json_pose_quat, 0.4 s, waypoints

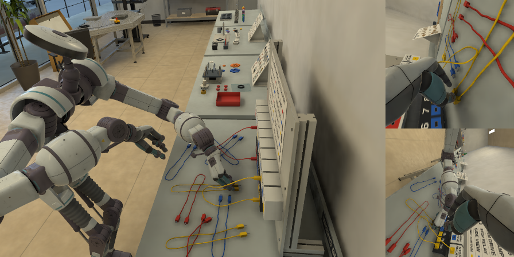R 535 -203 1142, 65 4 -76, 1 100 6, 9, tips 21 37 154, 23 79 155, 9 54 92. L 805 -85 883, 64 1 -76, -8 99 -6, 9, tips 21 -38 153, 24 -79 155, 9 -54 93. Base. Camera 837 -1181 1830, -15 85 -50, 99 14 -6
{"right": {"position": [0.535, -0.203, 1.142], "rotation": [0.345, 0.013, 0.938, 0.027], "gripper": 0.009, "thumb": [0.021, 0.037, 0.154], "index": [0.023, 0.079, 0.155], "middle": [0.009, 0.054, 0.092]}, "left": {"position": [0.805, -0.085, 0.883], "rotation": [0.343, -0.049, 0.938, -0.014], "gripper": 0.009, "thumb": [0.021, -0.038, 0.153], "index": [0.024, -0.079, 0.155], "middle": [0.009, -0.054, 0.093]}, "base": [0.000, 0.000, 0.000]}

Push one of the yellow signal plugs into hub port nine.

{"right": {"position": [0.537, -0.204, 1.141], "rotation": [0.344, 0.013, 0.938, 0.027], "gripper": 0.008, "index": [0.024, 0.079, 0.155]}, "left": {"position": [0.814, -0.085, 0.876], "rotation": [0.340, -0.050, 0.939, -0.016], "thumb": [0.027, -0.038, 0.153]}}
